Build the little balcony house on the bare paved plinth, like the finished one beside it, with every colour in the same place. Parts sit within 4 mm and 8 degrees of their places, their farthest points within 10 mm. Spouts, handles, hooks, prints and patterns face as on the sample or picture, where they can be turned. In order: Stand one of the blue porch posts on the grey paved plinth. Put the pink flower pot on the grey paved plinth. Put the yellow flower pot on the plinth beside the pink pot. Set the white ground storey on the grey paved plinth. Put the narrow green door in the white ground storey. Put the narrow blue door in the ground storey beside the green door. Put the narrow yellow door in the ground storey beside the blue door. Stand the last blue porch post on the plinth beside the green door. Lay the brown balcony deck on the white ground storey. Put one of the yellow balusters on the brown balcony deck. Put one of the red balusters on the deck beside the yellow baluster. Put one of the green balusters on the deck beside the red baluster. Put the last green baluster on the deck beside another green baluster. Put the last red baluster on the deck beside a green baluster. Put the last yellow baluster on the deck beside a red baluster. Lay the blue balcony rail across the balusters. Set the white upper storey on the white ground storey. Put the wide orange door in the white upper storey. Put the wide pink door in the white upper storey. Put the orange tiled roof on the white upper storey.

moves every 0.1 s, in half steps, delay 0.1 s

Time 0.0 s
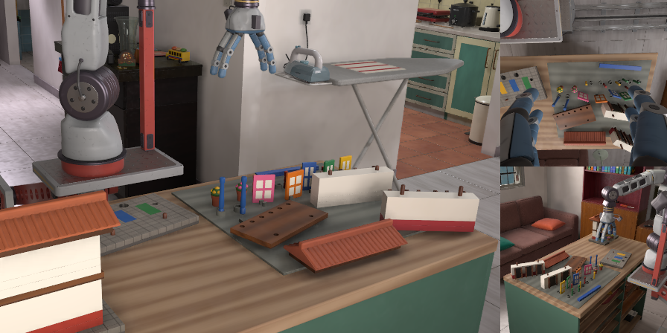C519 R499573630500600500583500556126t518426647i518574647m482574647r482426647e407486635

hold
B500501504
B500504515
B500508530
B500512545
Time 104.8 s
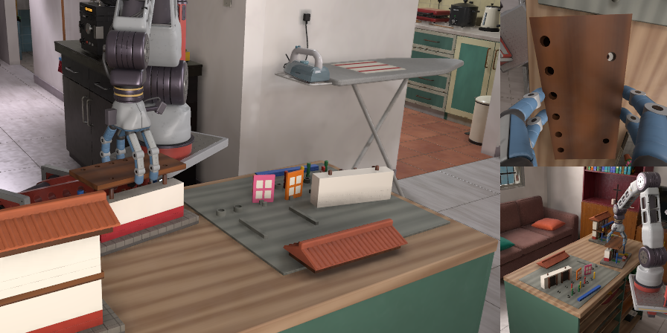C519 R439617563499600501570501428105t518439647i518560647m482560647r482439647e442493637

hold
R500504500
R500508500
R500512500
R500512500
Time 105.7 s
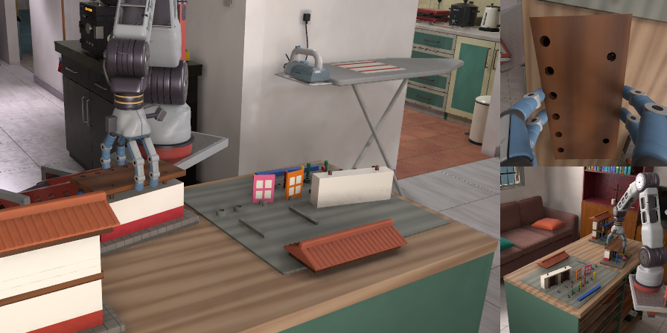C519 R439621563499600501570501428105t518439647i518560647m482560647r482439647e442494634

hold
hold
R500504500
R500510500
R500514500
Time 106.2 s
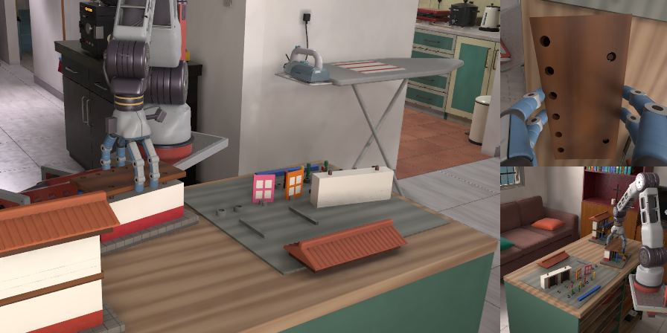C519 R439622563499600501570501428105t518439647i518560647m482560647r482439647e442495633

R500514500
R500514500
R500514500
hold
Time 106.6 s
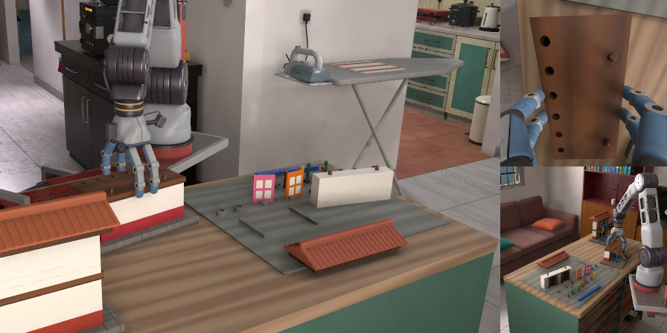C519 R439625563499600501570501428105t518439647i518560647m482560647r482439647e442496631

hold
R500502500t500514502i500479502m500478502r500523502
R500500500t500505501i500493501m500493501r500508501
Rt500499500i500501500m500501500r500499500
hold
Rt500499500
Ri500501500m500501500r500499500
Rt500498500i500503500m500503500r500497500
R500498500t500494500i500507500m500507500r500493500
R500490500i500507500
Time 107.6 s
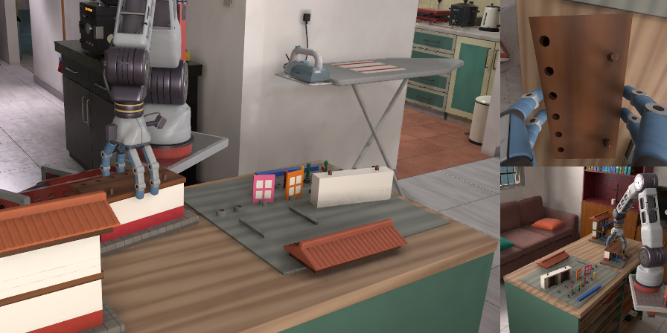C519 R439625563499600501570501428111t518436647i518563647m482563647r482436646e442496631

R500480500m500504500
R500472500
R500468500
R500476500
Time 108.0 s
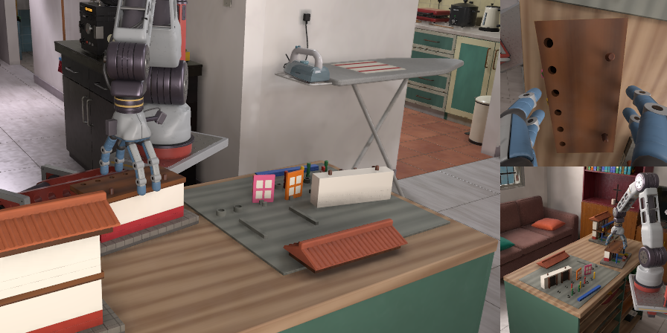C519 R439621563499600501570501428124t518430647i518570647m482570647r482430646e442495634

hold
hold
hold
R504492504t500504500i500496500m500497500r500504500
R509484507t500507500i500493500m500493500r500508500
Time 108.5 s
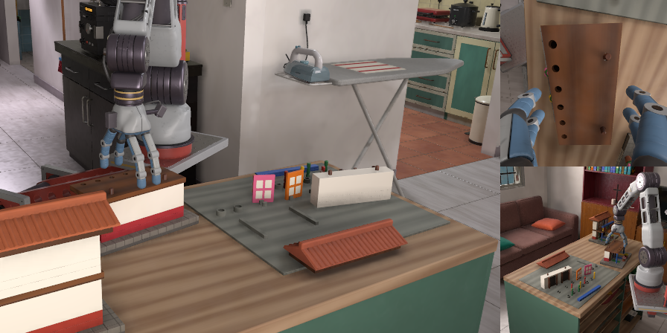C519 R439618563499600501570501428124t518430647i518570647m482570647r482429646e442494636

R523480518498500500500t500510499i500490500m500490500r500510500
R536482527498500502500t500509500i500490500m500490500r500510500
R553486540496500502500t500507500i500490500m500490500r500510500
R564492550496500504500t500505500i500489500m500489500r500511500
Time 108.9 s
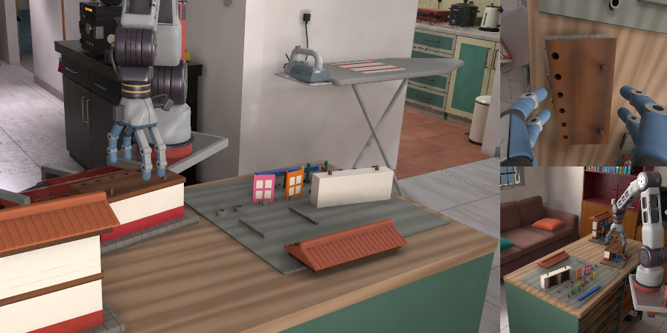C519 R445614568498600499570501428101t518442647i518558647m482558647r482442646e445491643

R574498557496500504500t500505500i500489500m500489500r500512500
R580502558496500504500t500506500i500488500m500489500r500512500
R582506556496500502500t500507500i500488500m500489500r500512500
R586508550496500502500t500508500i500488500m500488500r500511500
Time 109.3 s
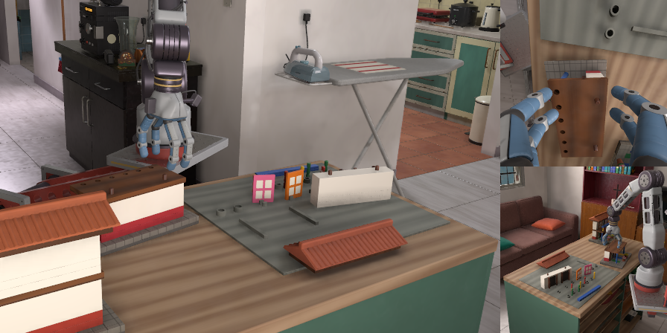C519 R460614579494600496570501428080t518449647i518545647m482545647r482456646e449489653

R589512542496500502500t500508500i500489500m500488500r500511500
R593512535496500504500t500509500i500489500m500488500r500512500
R593512537t500508500i500488500m500488500r500512500
R591510542496500502500t500509500i500488500m500488500r500512500
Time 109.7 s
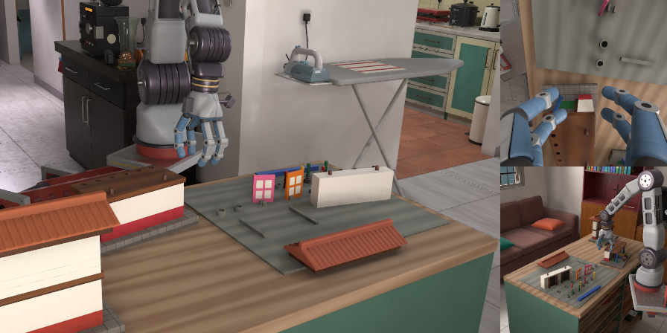C519 R479616588491599493570501428056t518459647i518531647m482531647r482469647e454489654

R588510546496498502500t500510500i500495500m500494500r500505500
R586512550496500502500t500511500i500495500m500495500r500505500
R582510556496500502500t500511500i500496500m500497500r500504500
R581510562496500502500t500506500m500497500r500503500
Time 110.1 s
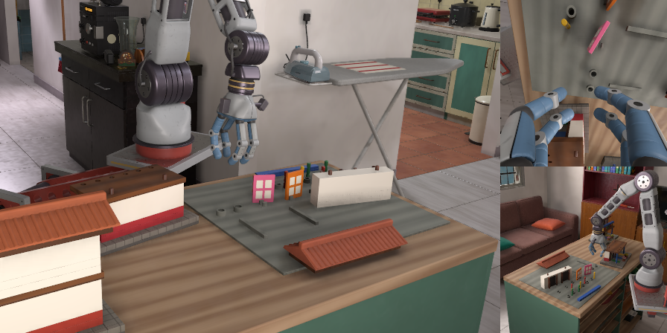C519 R497618598489599490570500428035t518472647i518523647m482522647r482478647e461489656

R577510565498500502500t500506500
R573512567498500502500t500503499i500496499m500495499r500504499
R567512571496500504500t500507498i500491497m500491497r500509497
R566512575t500502500i500501500m500501500r500499500
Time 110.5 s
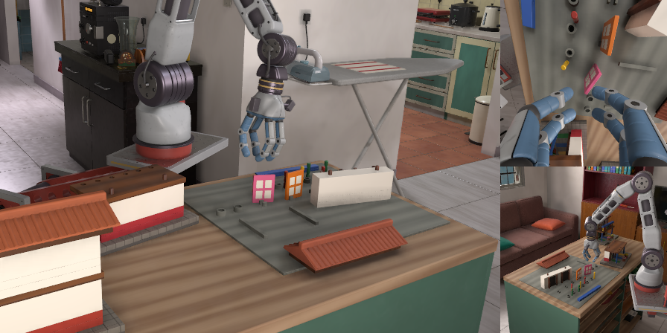C519 R513621611486598487570500428023t518479646i518518646m482518646r482482646e469491658

R562514578498500502500i500503501m500503501r500497501
R560516578496500502500
R557518574496500504500
R557522566498500504500m500501500
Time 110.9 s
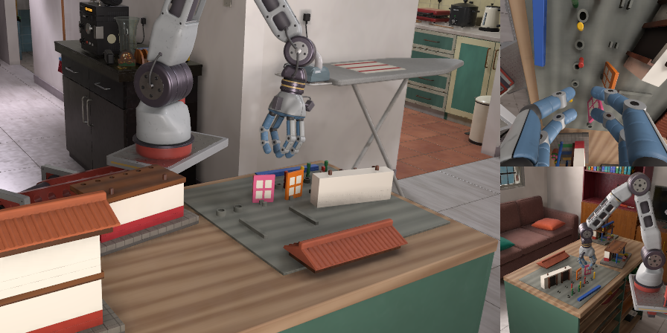C519 R525623627483597484570500428023t518480647i518519647m482519647r482481646e478493663

R554526554498500502500
R547526541498500502500
R532524524
R519520513
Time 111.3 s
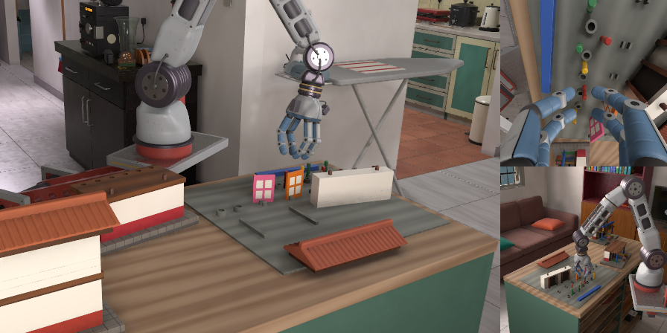C519 R536629638481596482570500428023t518480647i518519647m482520647r482481646e488497665

R506512506
hold
hold
hold
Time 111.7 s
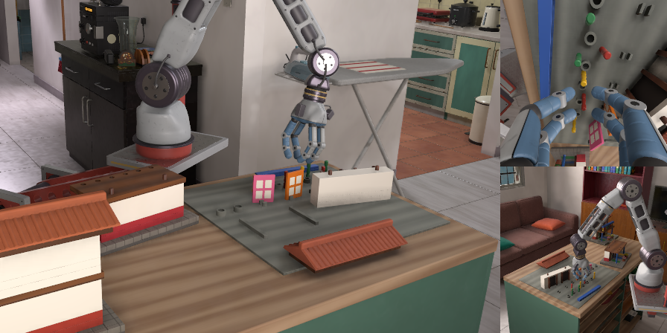C519 R537631639481597482570501428023t518480647i518519647m482520647r482481646e490497665

R500506498
R502514498
R502522498
R500524500
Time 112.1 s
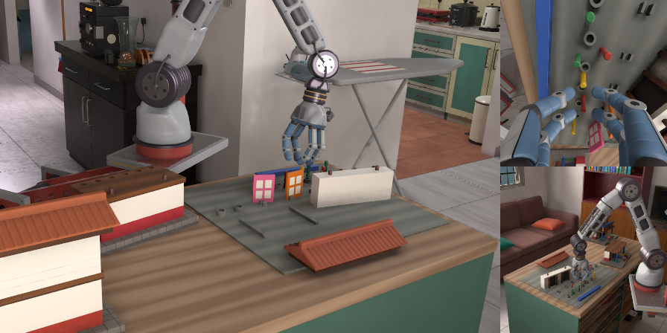C519 R537633639481597482570501428023t518480647i518519647m482520647r482481646e491498664

R500526500498498500500
R500524500
R500516500
hold
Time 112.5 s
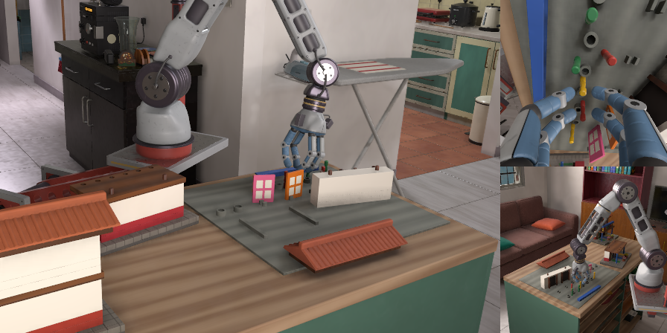C519 R537638638481596481570500429023t518480647i518519647m482520647r482481646e495500663

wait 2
Rt500504500i500496500m500496500r500503500
R500500502t500505500i500495500m500495500r500505500
Rt500505500i500495500m500495500
Rt500505500i500495500m500495500r500505500
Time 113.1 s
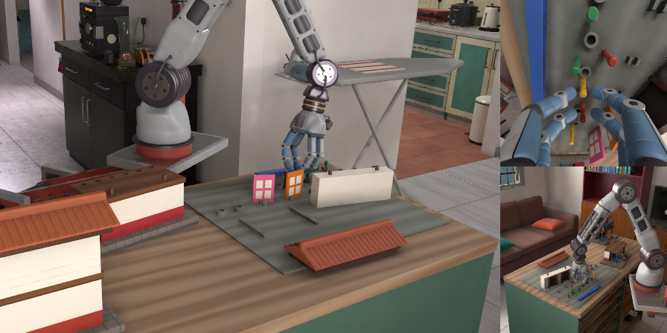C519 R537638639481596481570500429015t518484647i518516647m482516647r482484647e495500664

Rt500505500i500495500m500495500r500505500
Rm500495500r500505500
Rt500503498i500495498m500495498r500504498
Rt500506497i500490496m500492496r500508497
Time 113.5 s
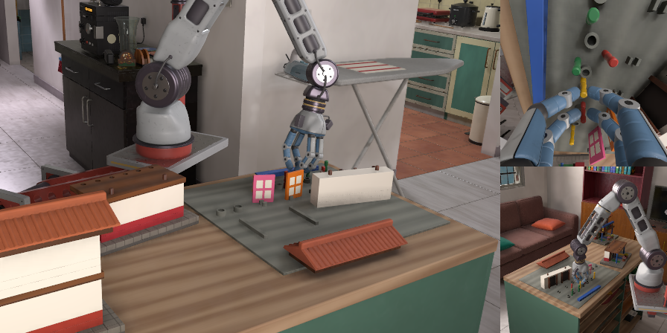C519 R537638639481596481570500429008t518489647i518512647m482511647r482489647e495500664

Rt500508497i500488495m500491496r500509496
Rt500508497i500488495m500492497
Rm500493497r500506497
Rm500494497
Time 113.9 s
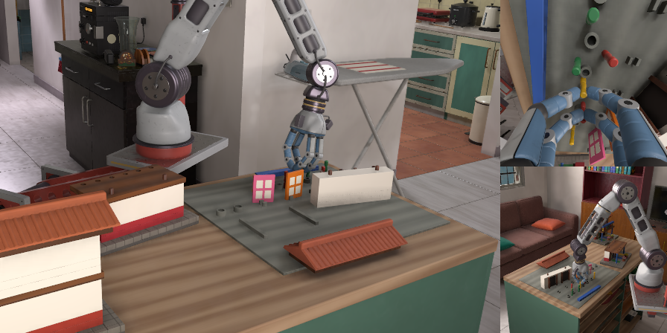C519 R537638639481596481570500429006t518489646i518511646m482506644r482493644e495500664

Ri500489495m500495497
R500492500
R500476500
R496460498
R489450493
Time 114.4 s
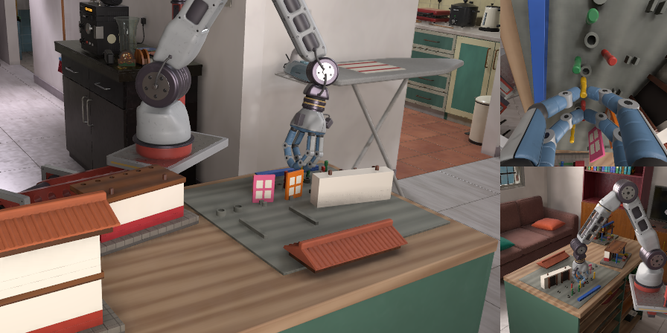C519 R537635639481596481570500429005t518489646i518511646m482506644r482494644e491498664

R471446482
R443444466
R424450447502502500500
R421458431
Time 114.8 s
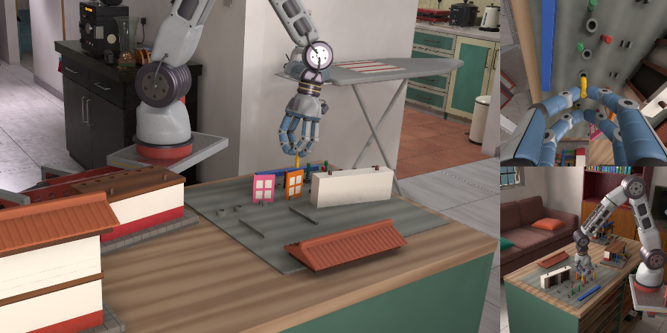C519 R529624634482597482570500429005t518489646i518511646m482506644r482494644e477492664

R426466419500500500500
R430472413
R427476411500500500500
R424480415
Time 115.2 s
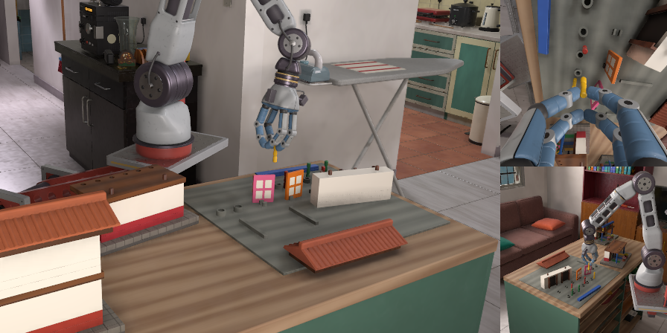C519 R514617617482597483570500429005t518489646i518511646m482506644r482494644e465489662

R418480420
R412482426
R407480431
R403482437
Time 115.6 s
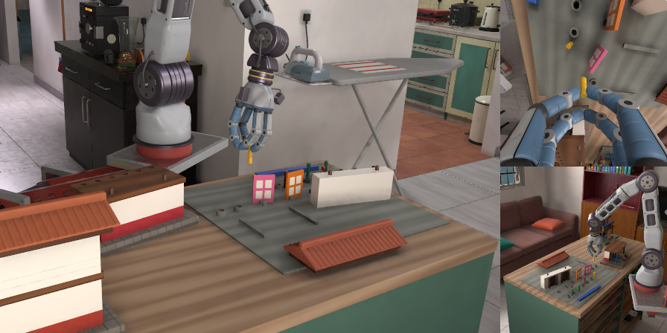C519 R496613601483597483570500429005t518489646i518511646m482506644r482494644e456488661

R400482443
R396482449500500500500
R393482458
R389484464
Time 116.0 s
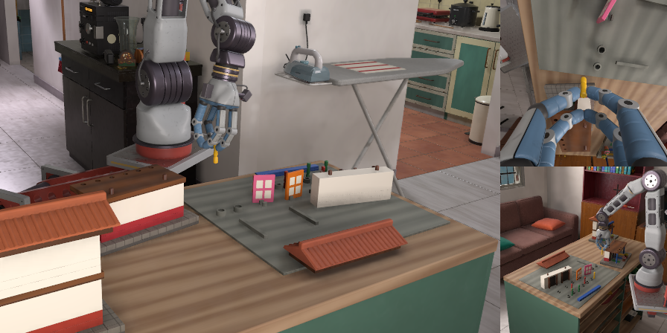C519 R475609589483597484570500429005t518489646i518511646m482506644r482494644e449487664

R392486472
R394490480
R407498487
R429506493
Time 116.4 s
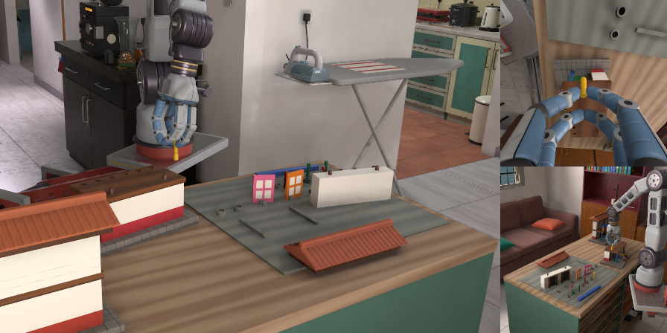C519 R453606584484597484570500429005t518489646i518511646m482506644r482494644e445486667

R456512497
R476516500
R490514499
hold
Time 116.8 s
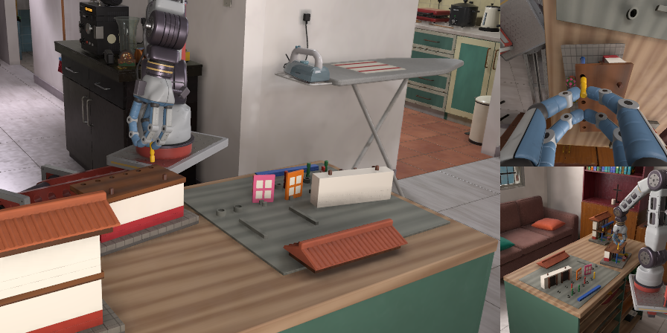C519 R444609583483597484570500429005t518489646i518511646m482506644r482494644e445487665

hold
hold
R500502500
R500506498
R500510498
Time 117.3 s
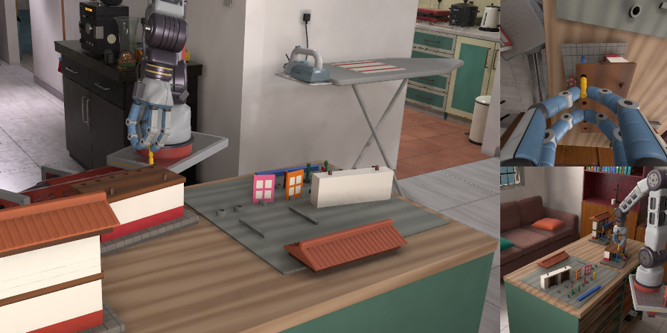C519 R444610583483597483570500429005t518489646i518511646m482506644r482494644e445487665

R500512500
R500512502
R500510500
R500506500
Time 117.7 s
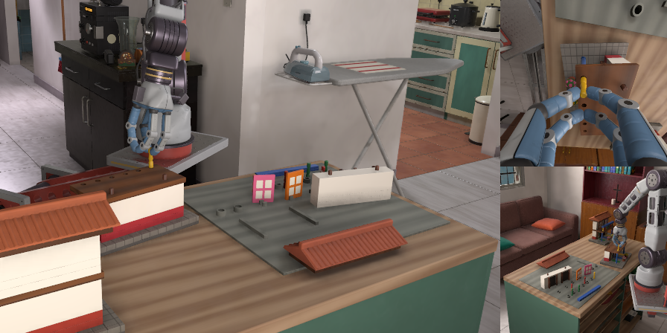C519 R444612583483597483570500429005t518489646i518511646m482506644r482494644e445487663

Rt500509496i500489495m500494497r500506497
hold
hold
R500506500
